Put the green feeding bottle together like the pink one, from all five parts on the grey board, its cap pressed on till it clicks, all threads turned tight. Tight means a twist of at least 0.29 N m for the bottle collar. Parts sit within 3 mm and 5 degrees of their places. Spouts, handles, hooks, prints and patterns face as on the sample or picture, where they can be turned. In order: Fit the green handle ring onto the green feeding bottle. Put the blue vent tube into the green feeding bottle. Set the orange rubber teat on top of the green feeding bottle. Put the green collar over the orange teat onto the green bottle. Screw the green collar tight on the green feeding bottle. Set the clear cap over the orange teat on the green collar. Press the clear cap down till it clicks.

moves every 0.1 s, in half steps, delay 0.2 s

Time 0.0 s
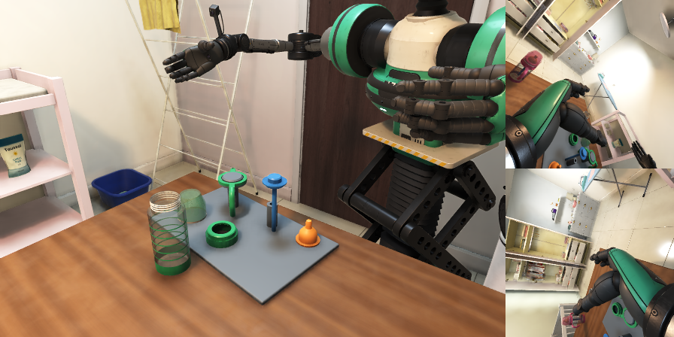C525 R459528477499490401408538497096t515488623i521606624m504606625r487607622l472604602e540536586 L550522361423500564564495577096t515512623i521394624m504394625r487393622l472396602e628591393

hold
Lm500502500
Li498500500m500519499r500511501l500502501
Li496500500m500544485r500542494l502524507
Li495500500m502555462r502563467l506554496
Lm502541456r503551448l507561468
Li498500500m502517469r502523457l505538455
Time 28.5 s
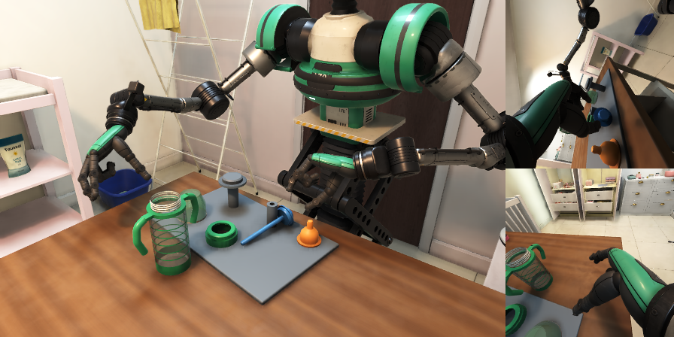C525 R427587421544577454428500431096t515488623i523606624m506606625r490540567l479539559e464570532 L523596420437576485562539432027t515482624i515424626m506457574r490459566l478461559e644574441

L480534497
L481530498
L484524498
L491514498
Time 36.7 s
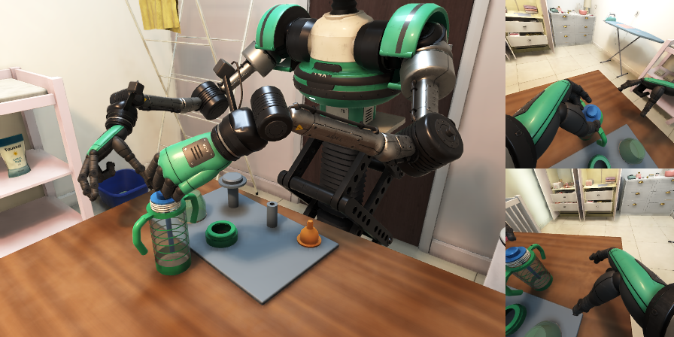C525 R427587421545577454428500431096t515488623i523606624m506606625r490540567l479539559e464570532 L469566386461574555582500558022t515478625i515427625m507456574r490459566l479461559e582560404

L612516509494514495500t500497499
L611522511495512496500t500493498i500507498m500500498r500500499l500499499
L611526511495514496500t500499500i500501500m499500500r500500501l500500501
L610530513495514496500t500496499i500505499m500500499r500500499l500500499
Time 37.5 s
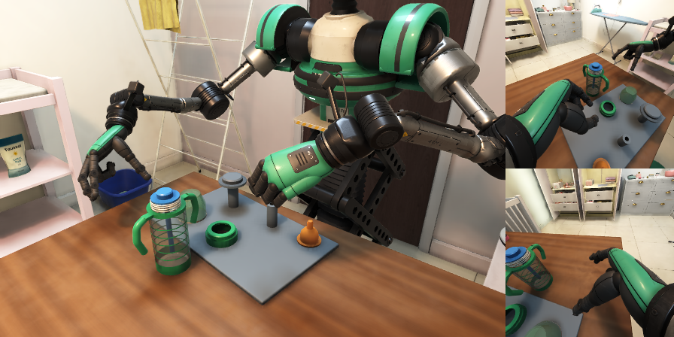C525 R427587421545577454428500431096t515488623i523606624m506606625r490540567l479539559e464570532 L510575390473580553590501544012t515472624i516434625m506456573r490459566l479461559e623558407

L576562529495512496500
L549558528497508498500
L523548523
L507528513
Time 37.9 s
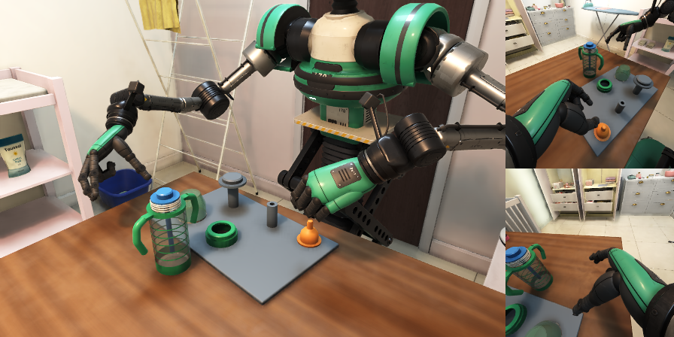C525 R427587421544577454428500431096t515488623i523606624m506606625r490540567l479539559e464570532 L528588396479583552593500537016t515475624i516432625m506456574r490459566l479461560e638551413

hold
hold
hold
L498512506t500499500
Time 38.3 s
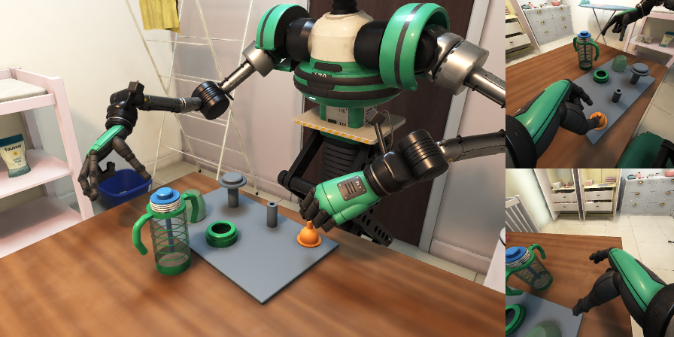C525 R427587421544577454428500431096t515488623i523606624m506606625r490540567l479539559e464570532 L529591397480583552593500537016t515475624i516432625m506456574r490459566l479461560e639552414

L496524512t500497500i500502500m500500499r500500499l500500499
L494534518i499502500m500500501r500501500l501500500
L494534518i500502500m500501500
L495530516t500498499i500502499m500500499r500500499l500500499
L496524512t500499500i500502500m499500500r499500500l499500500
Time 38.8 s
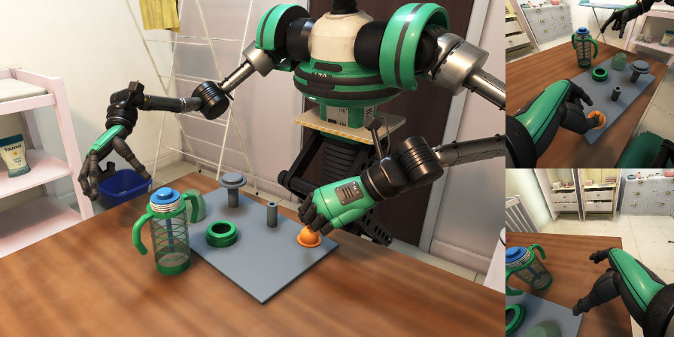C525 R427587421544577454428500431096t515488623i523606624m506606625r490540567l479539559e464570532 L528596400480583552593500537012t515472624i515433625m507456574r490460566l479461559e638555415

L497514508t500498500i500502500m500500499r500500499l500500499
Lt500499500m500500499r500500498l500500499
Lt500501500i499500500m500500501r500500501l501500501
Lt500499500i500502500
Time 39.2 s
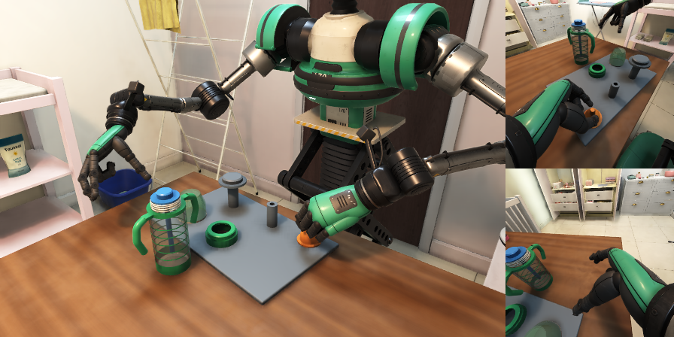C525 R427587421544577454428500431096t515488623i523606624m506606625r490540567l479539559e464570532 L527601402480583552593500537009t515470624i516436625m506457573r490460564l479461558e638556416

Lt500497500i500504500
L500500500
Lt499496500i500505500
Li500505500
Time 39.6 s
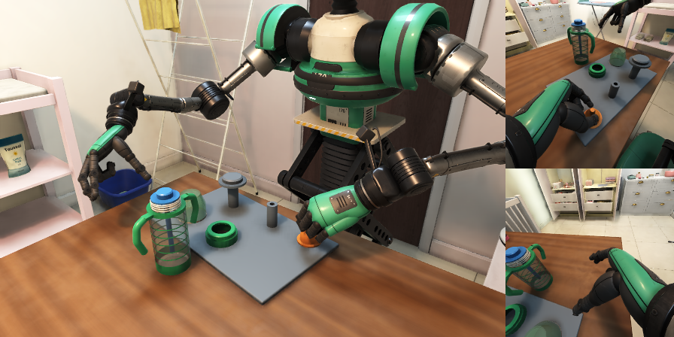C525 R427587421544577454428500431096t515488623i523606624m506606625r490540567l479539559e464570532 L527601402480583552593500537005t515468624i516439625m506457574r490460566l479461560e638556416

L500500500502500501500t500497500i501505500
Lt500499500i500502500
Lt501498499i501502499m500500498r500500498l500500498
Li500502499
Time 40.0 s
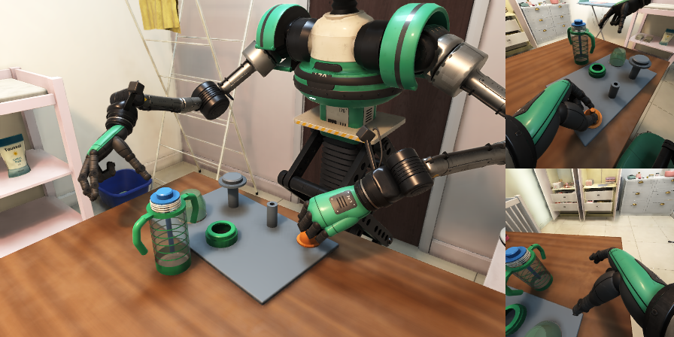C525 R427587421544577454428500431096t515488623i523606624m506606625r490540567l479539559e464570532 L527601402479582553593500537003t515467624i516442626m506457574r490460566l479461560e638557416

Lt500496499i500504499m500500497r500500497l500500498
Lr500499498
hold
hold
hold
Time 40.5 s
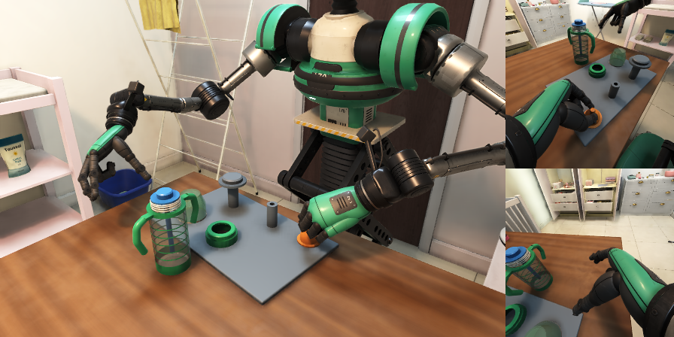C525 R427587421544577454428500431096t515488623i523606624m506606625r490540567l479539559e464570532 L527601402479582553593500537002t515466624i516442626m506456571r490459563l479461558e638557416

L497482500500496500500
L488462499500488500500
L469442494500478500500
L447432489500470500500
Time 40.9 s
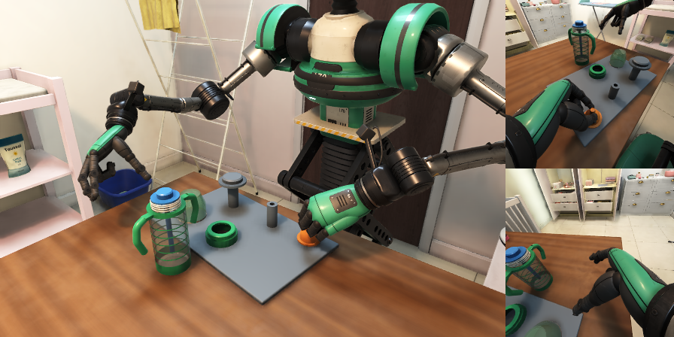C525 R427587421544577454428500431096t515488623i523606624m506606625r490540567l479539559e464570532 L526598401478583552592500540002t515466624i516442626m506456571r490459563l479461558e638555415

L433428485500464500500
L427428483500462500500
L424430483500460500500
L421432484500460500500
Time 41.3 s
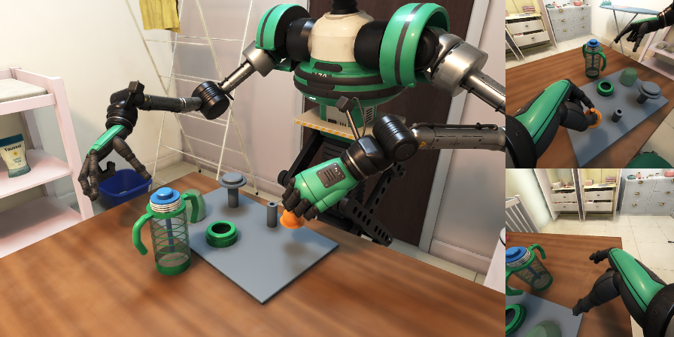C525 R427587421544577454428500431096t515488623i523606624m506606625r490540567l479539559e464570532 L514584398466583545580500560002t515466624i516442626m506456571r490459563l479461558e632555411

L418434484499460502500
L415436482499460502500
L415438482500460500500
L415440482500458500500t502497500l500500499
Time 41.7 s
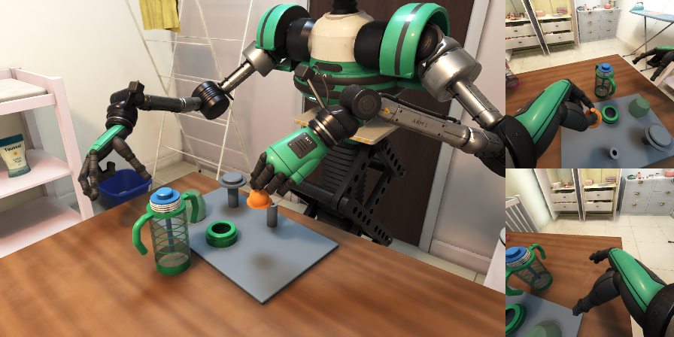C525 R427587421544577454428500431096t515488623i523606624m506606625r490540567l479539559e464570532 L495569394454582533558501581002t515466624i516443626m506456571r490459563l479461558e614563407

L414442480500458500500
L412446482499460502500
L410452482499462502500
L410462482500462500500
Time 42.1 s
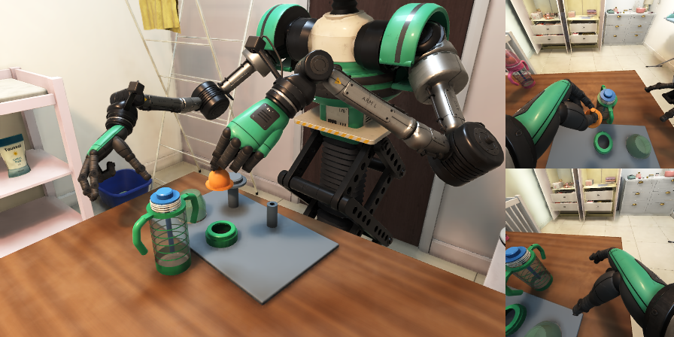C525 R427587421544577454428500431096t515488623i523606624m506606625r490540567l479539559e464570532 L480559390447582521537500593002t516466625i516443626m506456571r490459563l479461557e589563405

L418480484500470500500
L434500486500478500500
L460524489
L479534494
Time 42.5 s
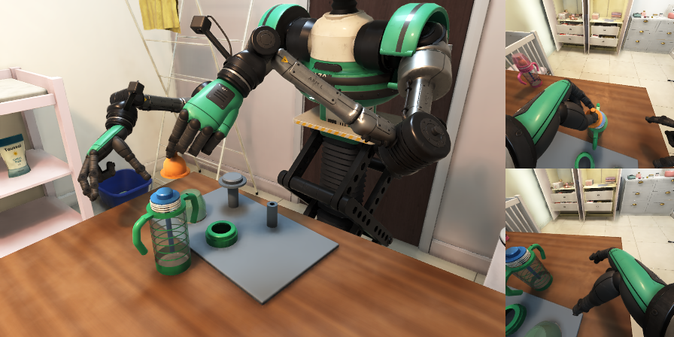C525 R427587421544577454428500431096t515488623i523606624m506606625r490540567l479539559e464570532 L463554387444582509516500599002t516466625i516443626m506456571r490459563l479461557e569559407

L495528496
L498512499t499497499
hold
hold
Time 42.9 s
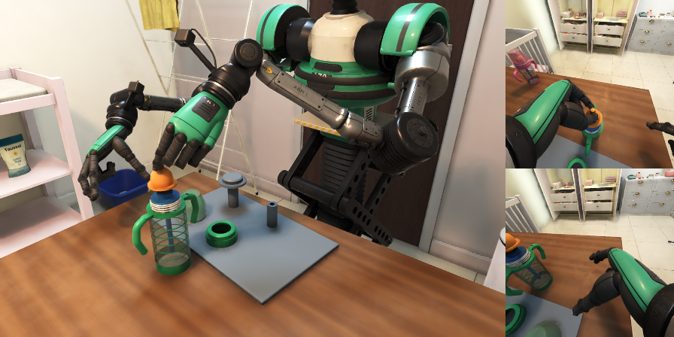C525 R427587421544577454428500431096t515488623i523606624m506606625r490540567l479539559e464570532 L461559386443582508515501599002t516466625i516443626m506456571r490459563l479461557e568560409

hold
L503504502
L503508502
L503512502
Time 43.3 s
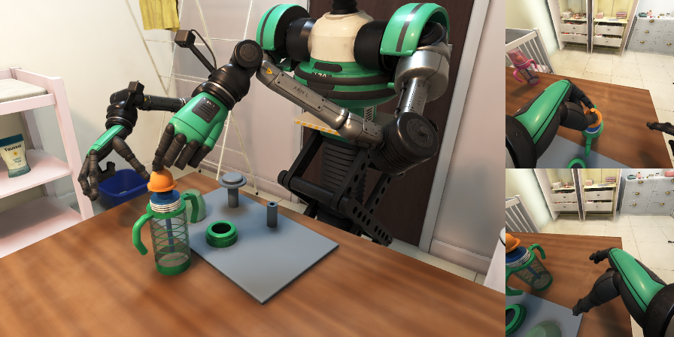C525 R427587421544577454428500431096t515488623i523606624m506606625r490540567l479539559e464570532 L461559386443582508515501599002t515466625i516443626m506456571r490459563l479461557e568560409

L502514501
L502516501
L500516500
L500514500
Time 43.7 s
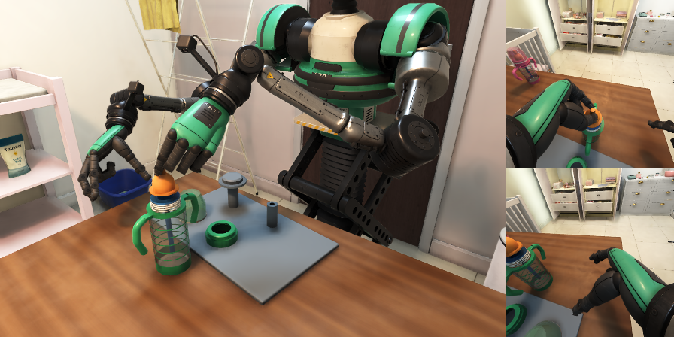C525 R427587421544577454428500431096t515488623i523606624m506606625r490540567l479539559e464570532 L461562386444582508515501599002t515466625i516443626m506456571r490459563l479461557e569562409

L501512498
hold
hold
hold
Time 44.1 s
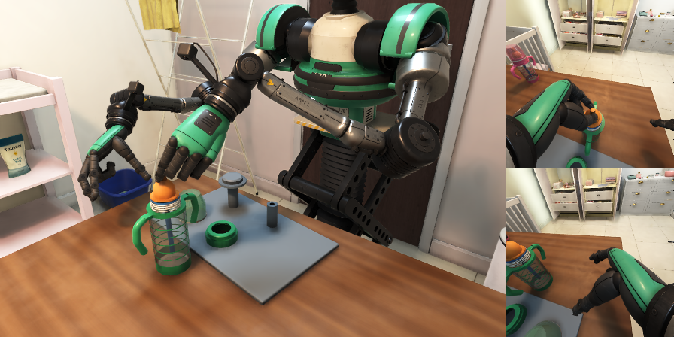C525 R427587421544577454428500431096t515488623i523606624m506606625r490540567l479539559e464570532 L461564386443582508515501599002t515466625i516443626m506456571r490459563l479461557e570563410

L500500500500498500500t500498500i500501500
Lt501500500i500501500
L500500503500498500500t500501500i500499500
L502496501500498500500t500499500i500501500
L500484500t500501500i500499500e495488493
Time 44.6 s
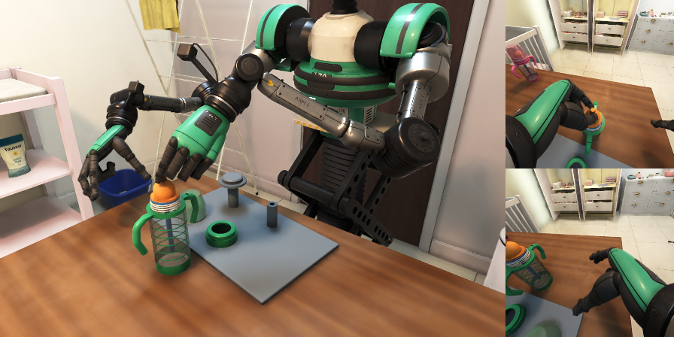C525 R427587421544577454428500431096t515488623i523606624m506606625r490540567l479539559e464570532 L461564386443582507514501599003t515467625i516442626m506456571r490459563l479461557e569563410

L501468498500500497500i500499500
L510468497498502493500t500508499i499491499m500500501r500500501l500500501
L524480496497504490500t500512499i499487499m500500502r500500502l500500502
L542506492495508483500t500516500i499483500m500500502
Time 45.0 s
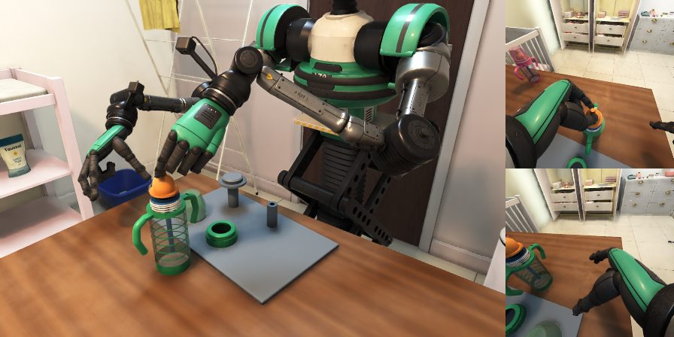C525 R427587421544577454428500431096t515488623i523606624m506606625r490540567l479539559e464570532 L462560386445583507514501599006t515469625i516440626m506456571r490459563l478461557e568560408

L558526495493510477500t500517500i500483500m500500502r500500502
L563548504491514470500t500517500i500483500l501500501
L560562517492514468500t500517500i500483500r500501501
L549572531490514467500t500518500i500483500
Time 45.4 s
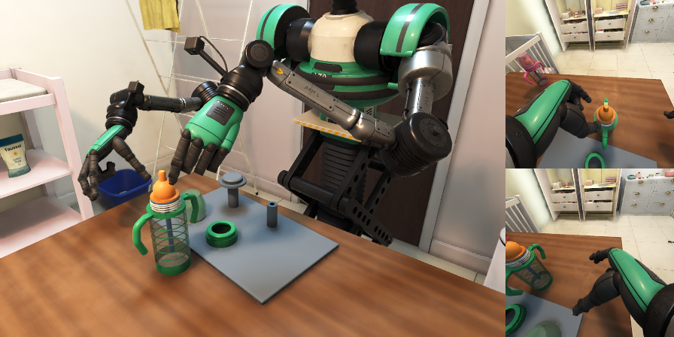C525 R427587421544577454428500431096t515488623i523606624m506606625r490540567l479539559e464570532 L474566385461592506522503598041t515492624i515415626m506456574r490459566l479461559e575560406

L538574542490514467500t500517498i500483498
L523574551490516467500t500510499e502508504
L513574558493516467500e488508509
L503572561492514468500e474508513
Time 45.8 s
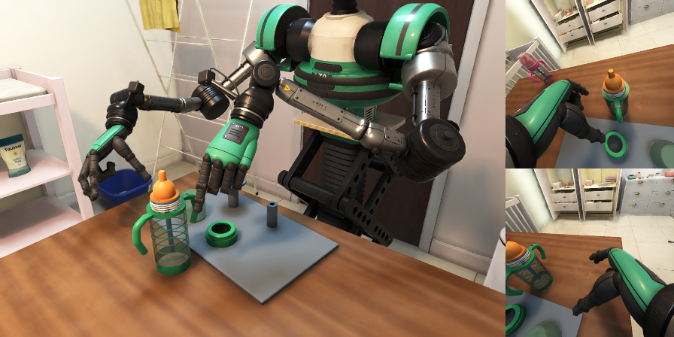C525 R427587421544577454428500431096t515488623i523606624m506606625r490540567l479539559e464570532 L481580392480598503530503595068t515510623i515397624m506456574r490460566l479461559e579563406

L497568559492512471500
L495558545495508481500
L496544530497504490500
L499526514
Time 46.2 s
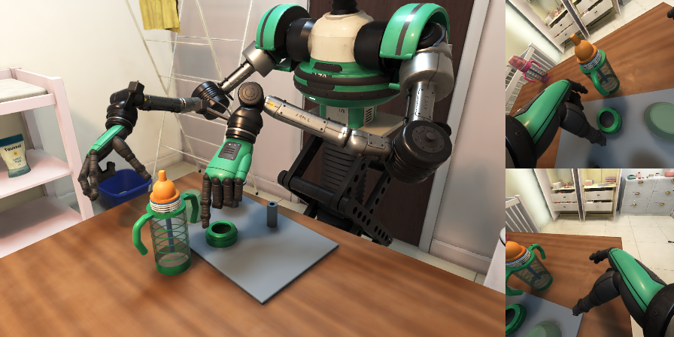C525 R427587421544577454428500431096t515488623i523606624m506606625r490540567l479539559e464570532 L482594404500600499539501592070t515511624i515396624m506456574r490460566l479461559e574565409

hold
L500500500500500500500
hold
hold
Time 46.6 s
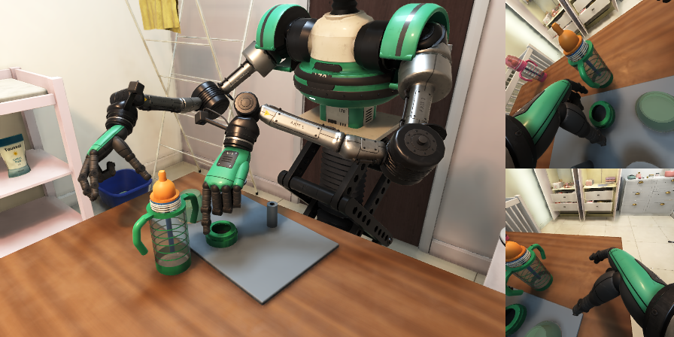C525 R427587421544577454428500431096t515488623i523606624m506606625r490540567l479539559e464570532 L482597405501600499539501592070t515511624i515396624m506456574r490460566l479461559e573566410

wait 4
Li501500500m500500503
Lt500501500i504499500m499497520
Li507499500m498475542
Lt500501499i507499500m500451545
Lm501443529
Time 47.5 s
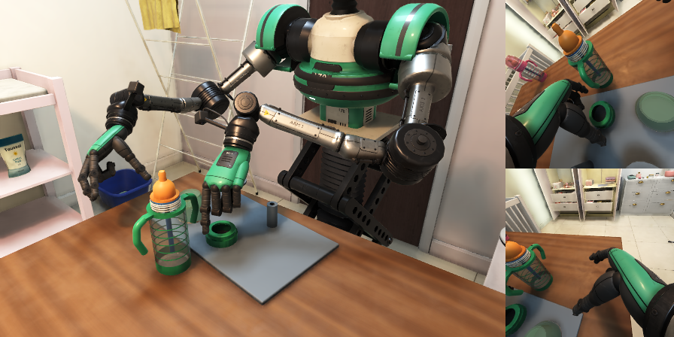C525 R427587421544577454428500431096t515488623i523606624m506606625r490540567l479539559e464570532 L482597405501600499539501592076t515511623i520395624m505445608r490460566l479461559e573566410

Lm502463508
Lt500501500m501481500
hold
hold
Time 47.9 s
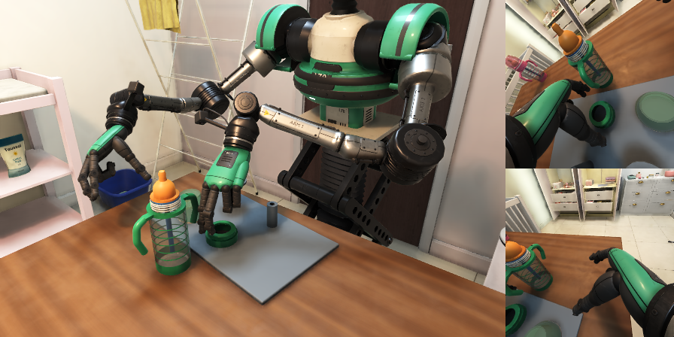C525 R427587421544577454428500431096t515488623i523606624m506606625r490540567l479539559e464570532 L482597405501600499539501592096t515512623i523395624m506395625r490460566l479461559e573566410

hold
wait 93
L500506500t500492501i501508501m500503500
L500512500t500490501i501510501m500509500
L500520500t500491501i500508501m500512500
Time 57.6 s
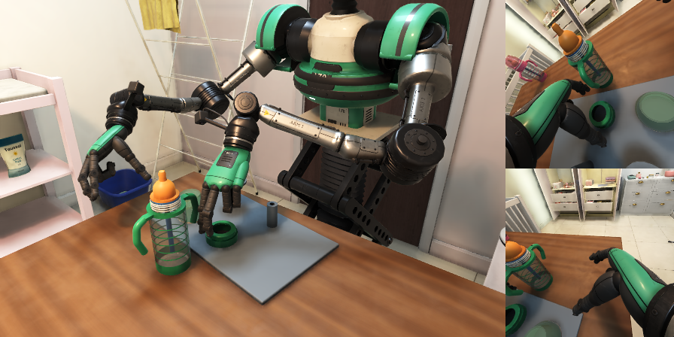C525 R427587421544577454428500431096t515488623i523606624m506606625r490540567l479539559e464570532 L482597405501600499539501592096t515508624i524400625m506395625r490460566l479461559e573566410

L500522500t500493500i500506500m500510500
L500526500t500493501i500505501m500501500
L500524500t500497500i500502500m500502500
L500524500m500502500
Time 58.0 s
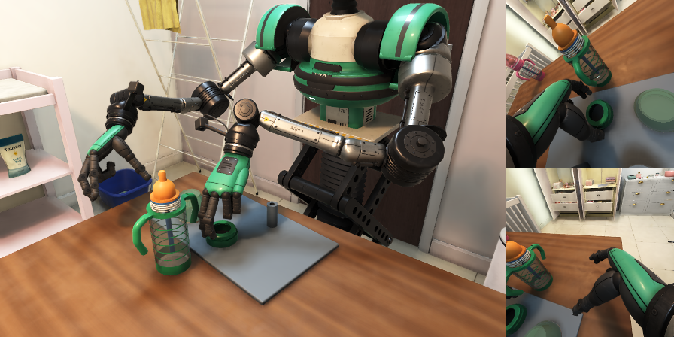C525 R427587421544577454428500431096t515488623i523606624m506606625r490540567l479539559e464570532 L482601405501600499539501592078t515499624i524407625m506406625r490460566l479461559e574568411

L500522500
L499518502
L500514503
hold
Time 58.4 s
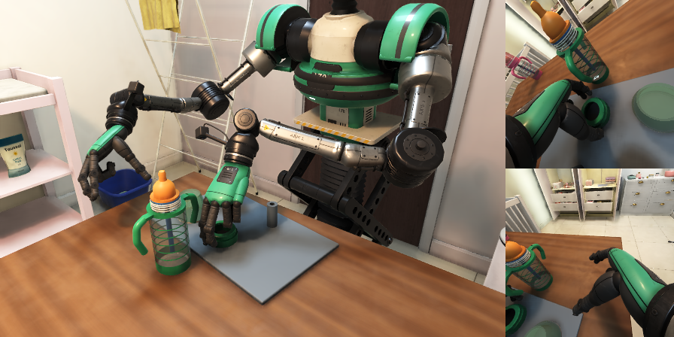C525 R427587421544577454428500431096t515488623i523606624m506606625r490540567l479539559e464570532 L481606404501600499539501592076t515498624i524407625m506407625r490460566l479461559e574569412

hold
hold
Lt500493500i500506500m500506500
L501500498t500488500i500512500m500511500
Lt500487500i500513500m500512500
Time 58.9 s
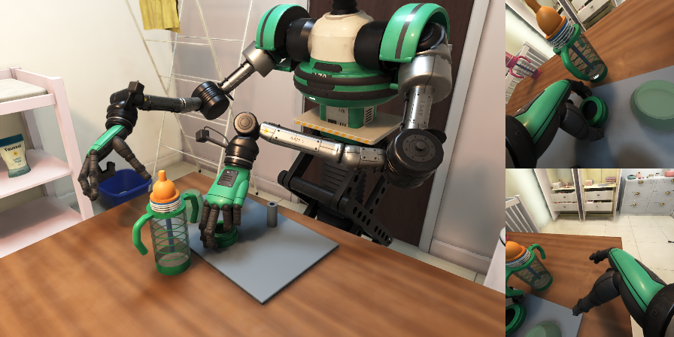C525 R427587421544577454428500431096t515488623i523606624m506606625r490540567l479539559e464570532 L482607405501600499539501592074t515497624i524409625m506409625r490460566l479461559e575569412

L500500500t500499500i500508500
Lt501492500i499502500m500501499r500500499
Lt501482499i499504500m500504499r500500497l500500498
Lt502475498i499506500m500506499
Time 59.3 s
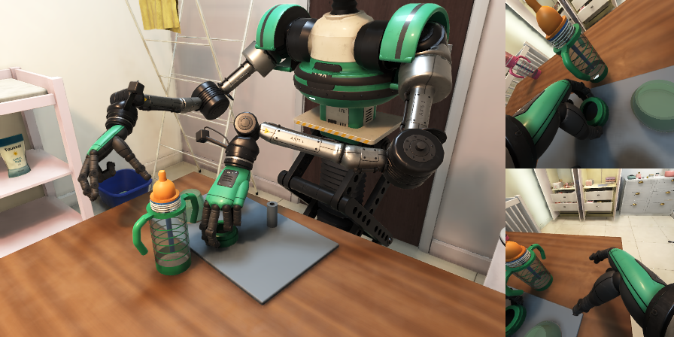C525 R427587421544577454428500431096t515488623i523606624m506606625r490540567l479539559e464570532 L482607405501600499539501592063t515494624i524417625m506416625r490460566l479461559e575570412

Lt501478498i499509500m500509499r500500497l501500497
Lt501479497i499512499m500511498r500500497
Lt501479498r500500497l501500498
Lr500500497l500500498
hold
